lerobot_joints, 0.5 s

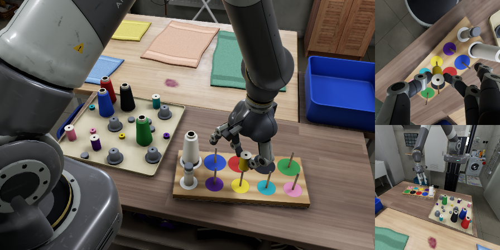R joints 24 42 -6 113 6 31 -108, 497 -226 971, 2 4 -100, 50 86 4, 23, tips 0 -24 175, 30 95 177, 0 22 177, -30 94 176. Torso joints 936. Base. Camera -98 -311 1620, 68 28 -68, 39 -92 0
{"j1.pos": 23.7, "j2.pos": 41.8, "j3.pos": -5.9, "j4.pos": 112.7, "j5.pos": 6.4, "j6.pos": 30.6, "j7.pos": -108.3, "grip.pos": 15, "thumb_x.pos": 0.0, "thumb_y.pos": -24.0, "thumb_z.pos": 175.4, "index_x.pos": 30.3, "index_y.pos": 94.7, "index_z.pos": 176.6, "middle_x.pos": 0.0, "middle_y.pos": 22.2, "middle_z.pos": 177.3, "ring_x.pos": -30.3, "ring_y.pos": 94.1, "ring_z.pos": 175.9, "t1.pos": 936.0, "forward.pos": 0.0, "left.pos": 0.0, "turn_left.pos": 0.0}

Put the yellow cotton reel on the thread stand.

{"j1.pos": 24.2, "j2.pos": 44.0, "j3.pos": -5.2, "j4.pos": 112.2, "j5.pos": 7.1, "j6.pos": 28.4, "j7.pos": -108.0, "grip.pos": 5, "thumb_x.pos": 0.0, "thumb_y.pos": -12.6, "thumb_z.pos": 171.6, "index_x.pos": 30.3, "index_y.pos": 94.6, "index_z.pos": 176.7, "middle_x.pos": 0.0, "middle_y.pos": 5.2, "middle_z.pos": 171.3, "ring_x.pos": -30.3, "ring_y.pos": 95.0, "ring_z.pos": 175.8, "t1.pos": 936.0, "forward.pos": 0.2, "left.pos": 0.0, "turn_left.pos": 0.0}
